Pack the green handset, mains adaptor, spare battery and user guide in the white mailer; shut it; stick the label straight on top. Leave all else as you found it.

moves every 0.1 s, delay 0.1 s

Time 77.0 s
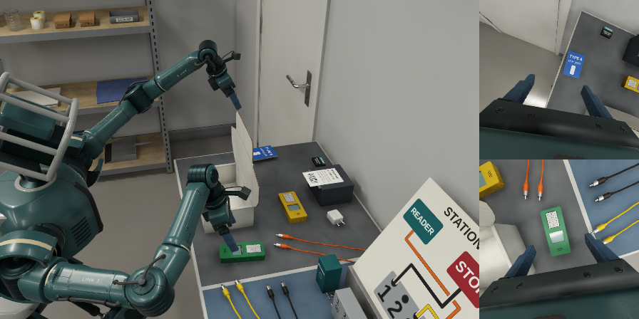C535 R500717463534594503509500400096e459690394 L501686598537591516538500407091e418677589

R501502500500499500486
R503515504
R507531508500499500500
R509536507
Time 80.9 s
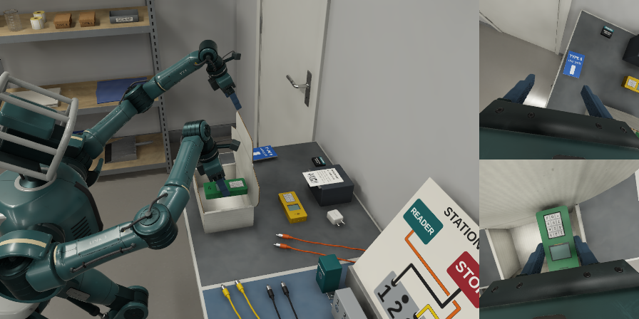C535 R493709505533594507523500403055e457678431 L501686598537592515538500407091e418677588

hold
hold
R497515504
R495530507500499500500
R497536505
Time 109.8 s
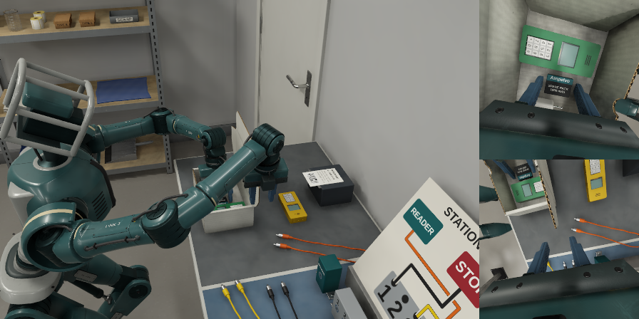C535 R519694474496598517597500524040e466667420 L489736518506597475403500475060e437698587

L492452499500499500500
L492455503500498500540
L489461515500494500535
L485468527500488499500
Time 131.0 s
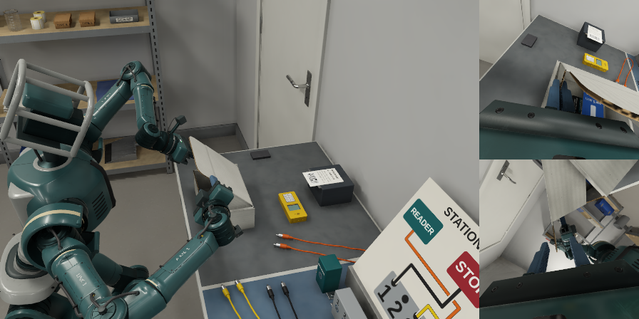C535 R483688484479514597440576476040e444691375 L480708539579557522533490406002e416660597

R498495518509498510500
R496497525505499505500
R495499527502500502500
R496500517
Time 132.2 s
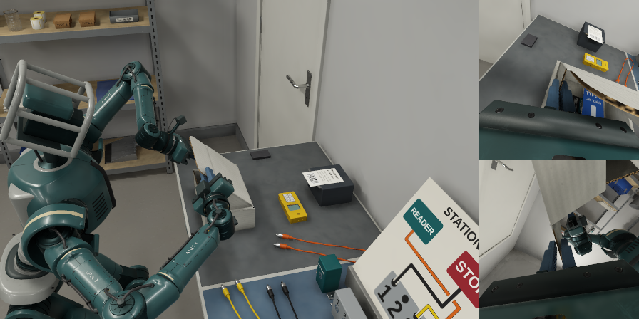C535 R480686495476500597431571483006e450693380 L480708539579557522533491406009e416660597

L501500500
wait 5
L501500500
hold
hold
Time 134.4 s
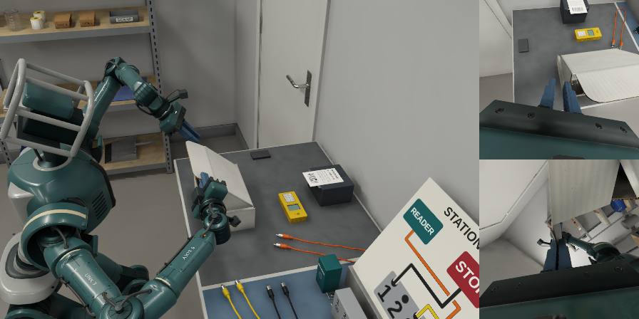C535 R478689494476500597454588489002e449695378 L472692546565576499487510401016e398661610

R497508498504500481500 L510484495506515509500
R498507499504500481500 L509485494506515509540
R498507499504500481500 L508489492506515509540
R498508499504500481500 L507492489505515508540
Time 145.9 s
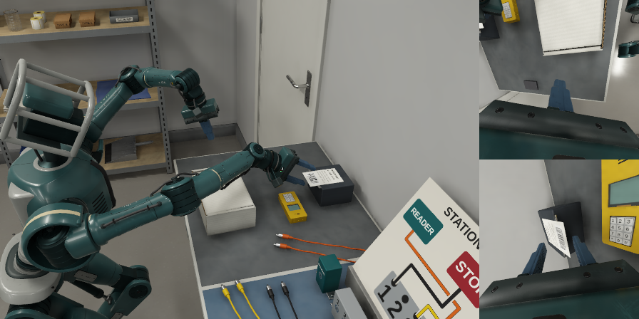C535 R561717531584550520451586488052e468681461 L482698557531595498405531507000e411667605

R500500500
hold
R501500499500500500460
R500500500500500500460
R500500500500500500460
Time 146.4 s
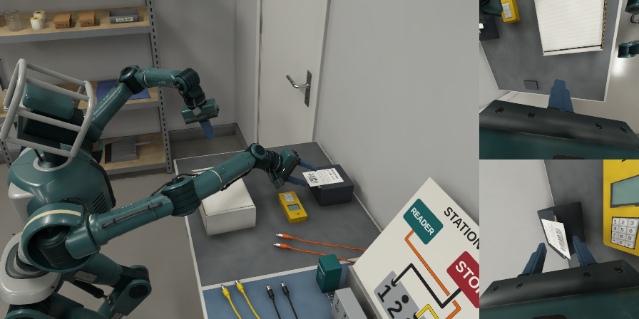C535 R561717532584550521451586488051e468682461 L482698557531595498405531507000e411667605

R500499500500500500460
R500499500500500500467
R500500500
hold
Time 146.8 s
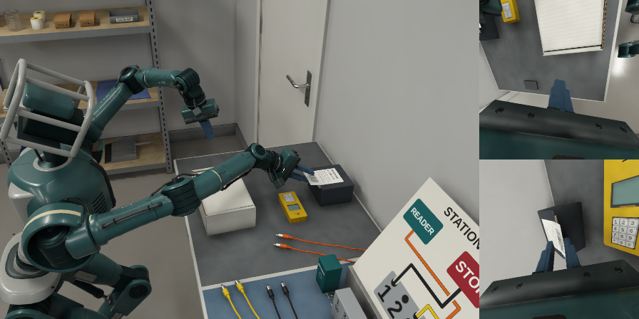C535 R561717532584550521451586488015e468682461 L482698557531595498405531507000e411667605

hold
hold
hold
R498493500
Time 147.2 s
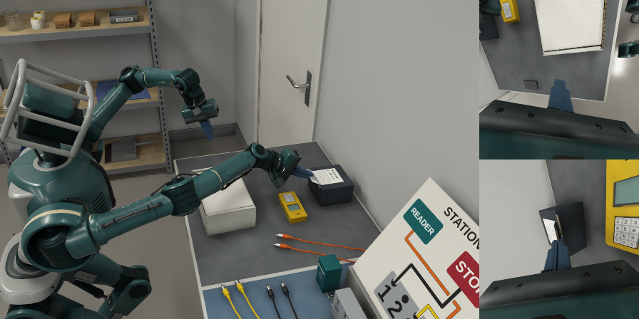C535 R562717532584549521452587489000e468682461 L482698557531595498405531507000e411667605

R496483499
R493474499
R492473498
R490470498
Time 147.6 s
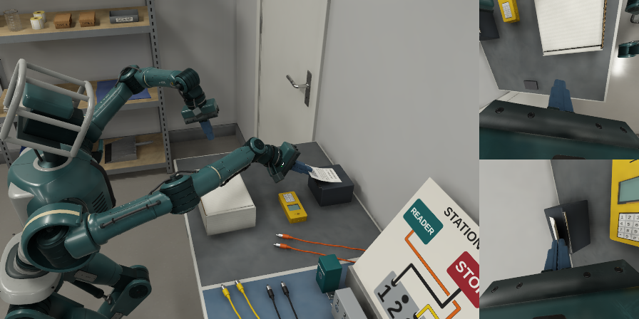C535 R560710531584550521451587488000e468679460 L482698557531595498405531507000e411667605

R486466497
R481464495500498500500
R476467495500495500500
R475477494500490500500
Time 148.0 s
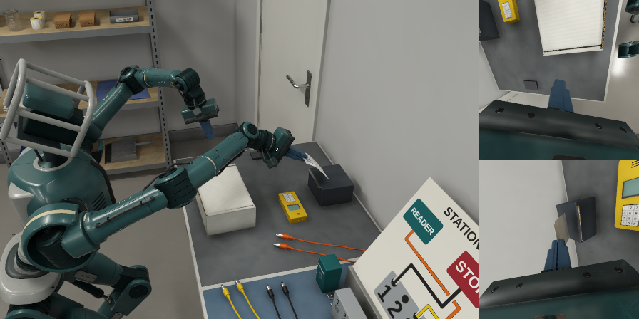C535 R554696530584550522452587488000e466669455 L482698557531595498405531507000e411667605

R475489494500484501500
R476498494500481501500e500492459
R477503495500481500500
R478504496500481500500
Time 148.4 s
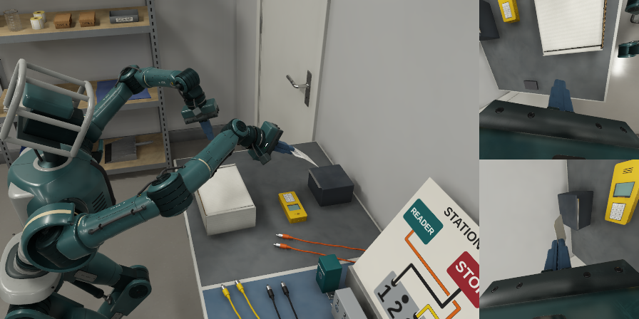C535 R543689527577550539455586478000e466663438 L482698557531595498405531507000e411667605

R478504496500481501500
R478504495500481500500
R477504494500481500500
R477504494500481501500
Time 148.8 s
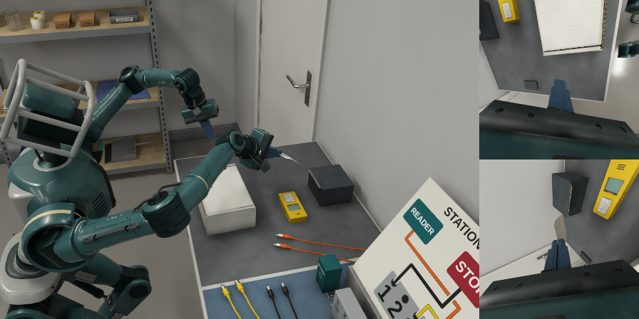C535 R533691525564550559464587466000e466665424 L482698557531595498405531507000e411667605

R477504494500481501500
R477504494500481500500
R476504494500481500500
R476504494500481500500
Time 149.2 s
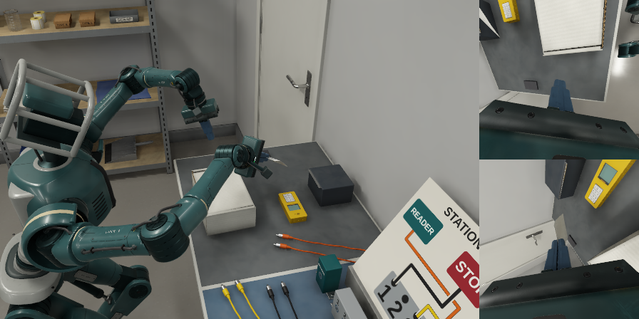C535 R522692522544550574474587457000e466672413 L482698557531595498405531507000e411667605

R476504494500481500500
R475504493499481500500
R475503493499481500500
R476503493500481500500
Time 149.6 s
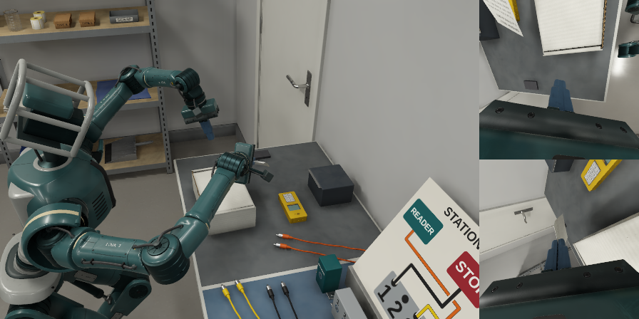C535 R511693519522550584487587452000e466681406 L482698557531595498405531507000e411667605

R476504492500481500500
R476504491500481500500
R475503492500481500500
R475503492500481501500
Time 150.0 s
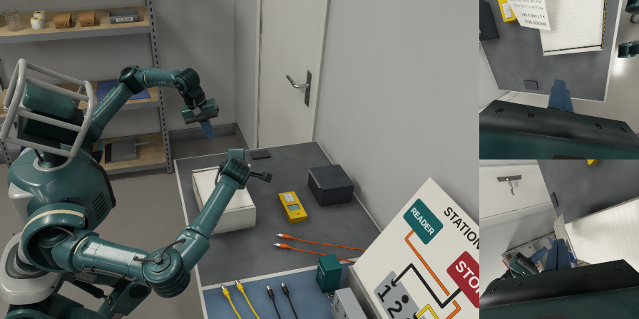C535 R501695515498550587502587450000e467688404 L482698557531595498405531507000e411667605

R477503492500483501500
R486502495500489500500
hold
hold
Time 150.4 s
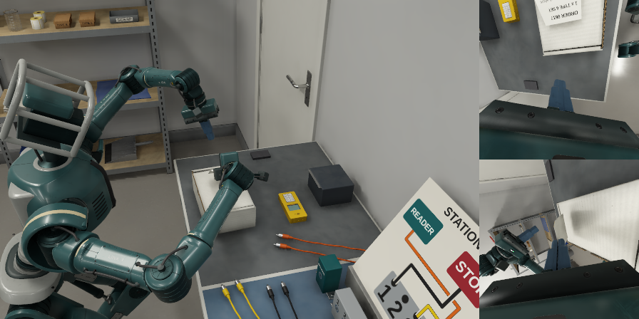C535 R492696512478550584513587452000e467692404 L482698557531595498405531507000e411667605

hold
R499512499500499500500 L506506480
R498524497500498500500 L511512460
R500528494 L513515451e526493473
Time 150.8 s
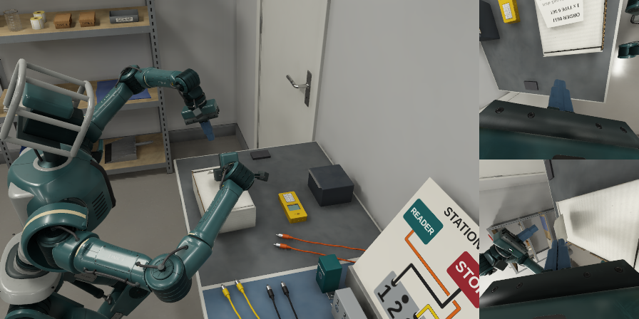C535 R491697512477550583514587452000e467693404 L483699554531595498405531506000e413666604

R502524492 L512515454
R502522492 L511517460
R502521492 L510522466
R502518493 L508524473
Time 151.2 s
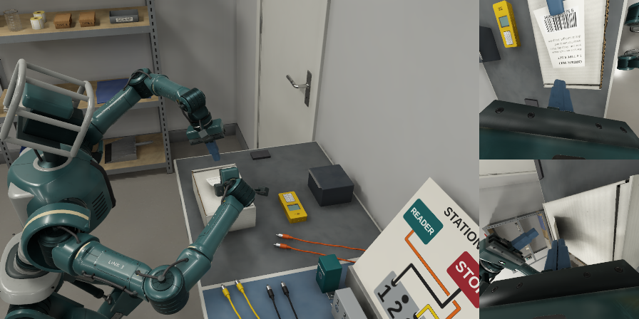C535 R492708509476550583514587452000e466698401 L489706534530595498405530506000e424665592

R501514495 L506524479
R501508497499499500500 L503522488
R500503498499499500513 L501519496
R500500500 L500510500
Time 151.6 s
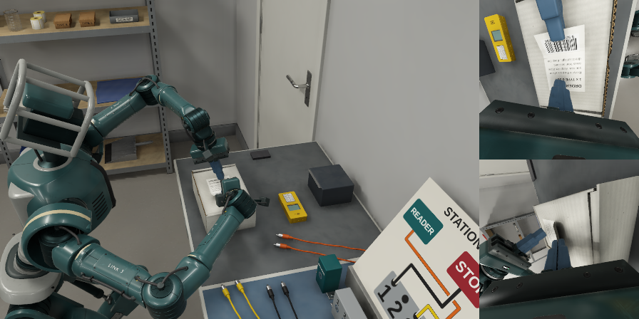C535 R493714507475550583514587452000e465701399 L491717524530595498405530506000e430668586

R500500500
L500504501
hold
hold
R504499488
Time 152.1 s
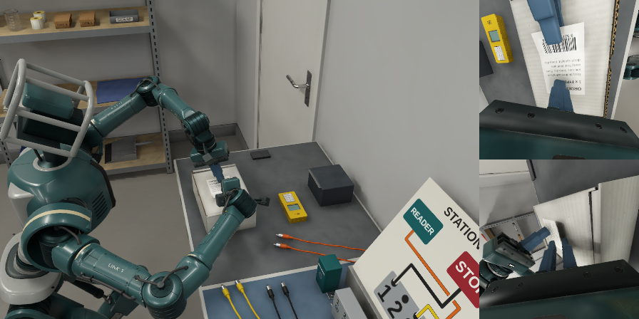C535 R492714507475550583515587452013e465701399 L491718524531595498405531506000e431669587

R507496476
R510491467e490495483
R511486463500500500527e489492482
R512482460
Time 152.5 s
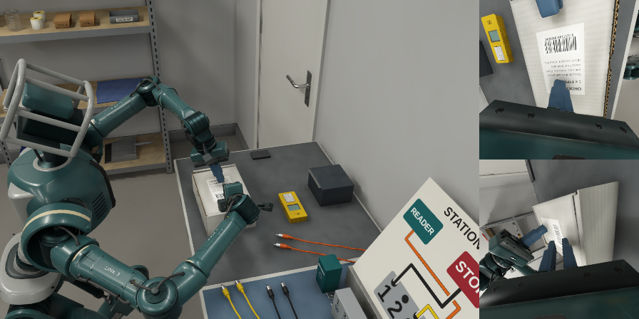C535 R495712498475550583515586452013e462700395 L491718524531595498405531506000e431669587

R512480460 L500503501
R512476462 L500496501
R512475462 L501490498
R511473463 L505490483
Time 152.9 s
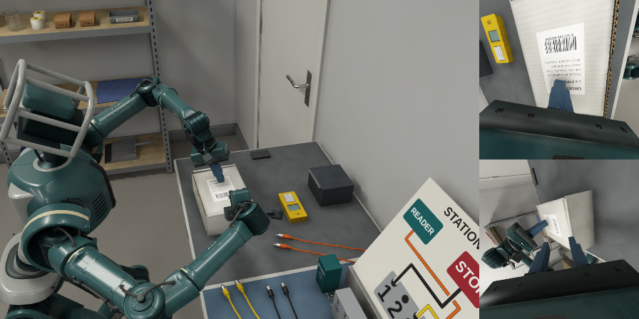C535 R500704480475550583515586452040e458697389 L491718524531595498405531506000e430669587

R509474466 L508497470e512493473
R506485479 L506508477
R502495493 L503514492
R500500501500500501500 L501511500
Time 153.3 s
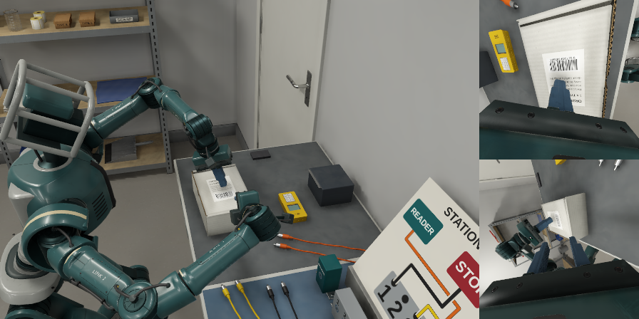C535 R505694467475550583515586452040e457694387 L494717515530595498405530507000e434667578

L500504501
L500497501
L501490498
L505490483
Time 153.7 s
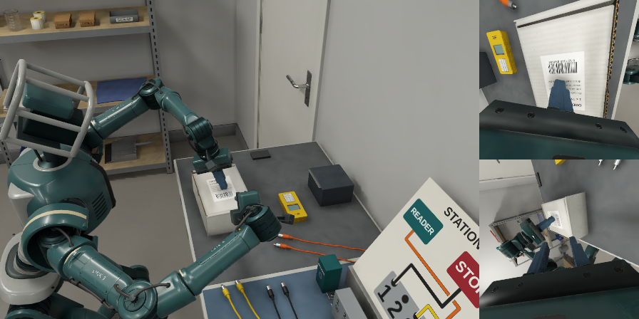C535 R505694467475550583514587452040e457694387 L494718515530595498405530506000e434668578

L508497469
L507508476
R500500500 L503514492
L500511501
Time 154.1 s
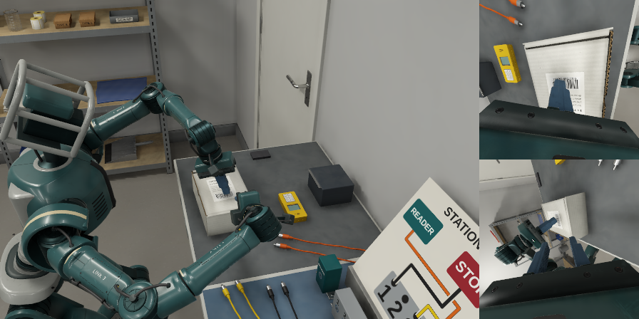C535 R505694467475550583514587452040e457694387 L496717506530595498405530507000e438667570

L500504501
L500496501
L499485502501500500540
L496470508
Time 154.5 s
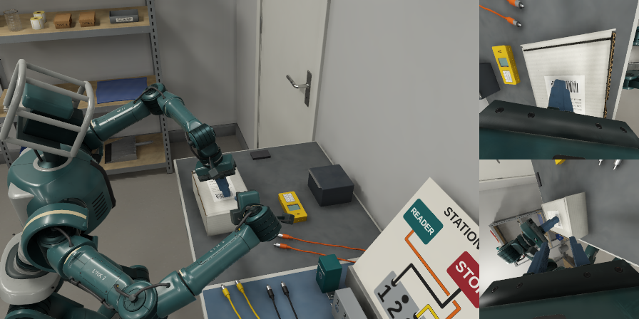C535 R504694467475550583514587452040e457694387 L496718506530595498405530506000e438668570

L493462516500500500500
L488467527
L483475535
L480479539
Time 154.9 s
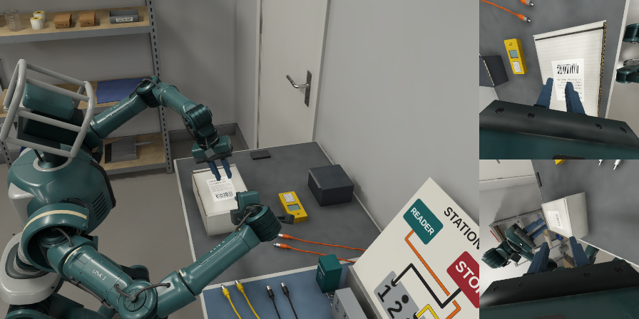C535 R504694467475550583514587452040e457694387 L493704513531595498405531507029e433662575

L480481539
L480482539e475495531
L480481539e474495529
L480481539e474498527
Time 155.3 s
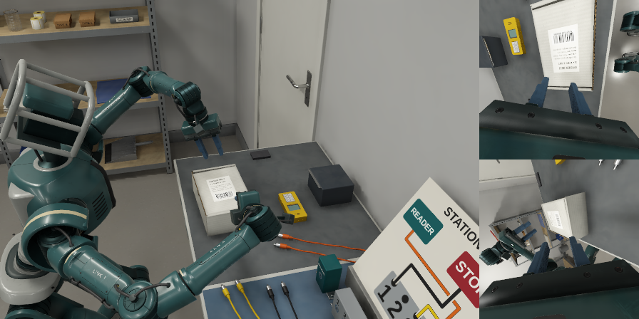C535 R504694467475550583514587452040e457694387 L485695530531595498405531507040e423660589

L482483536
L489490522
L496497507
L500500500
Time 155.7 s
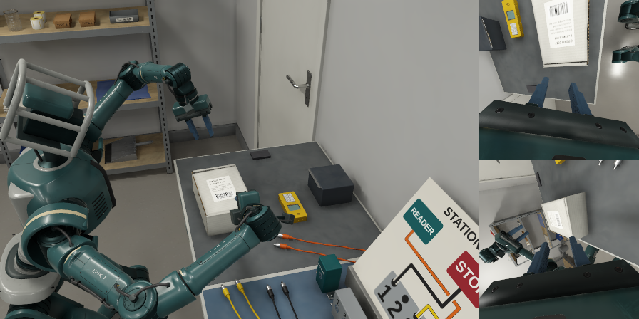C535 R504694467475550583514587452040e457694387 L478688545531595498405531507040e414660599

hold
hold
hold
hold
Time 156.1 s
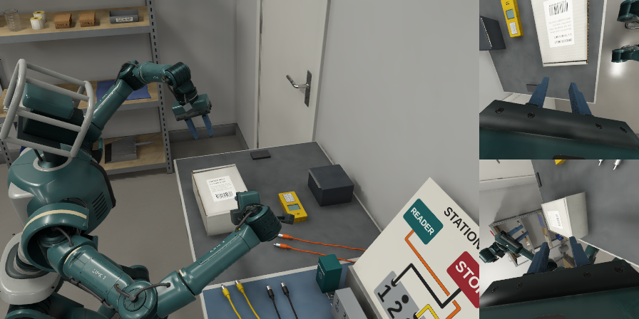C535 R504694467475550583514587452040e457694387 L478688545531595498405531507040e414660599

hold
hold
hold
hold
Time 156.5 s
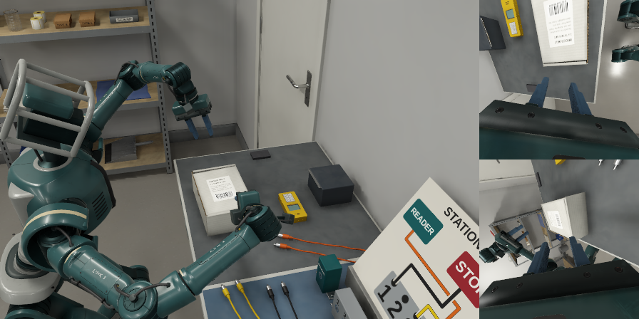C535 R504694467475550583514587452040e457694387 L478688545531595498405531507040e414660599

hold
hold
hold
hold
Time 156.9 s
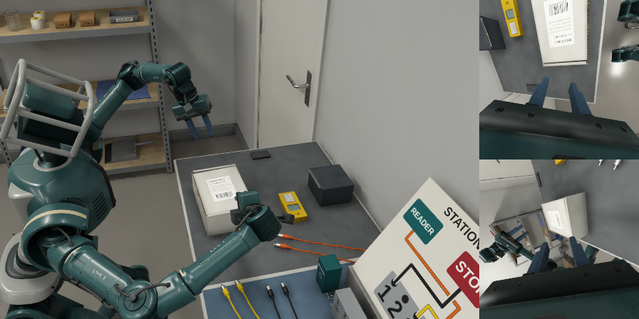C535 R504694467475550583514587452040e457694387 L478688545531595498405531507040e414660599

done
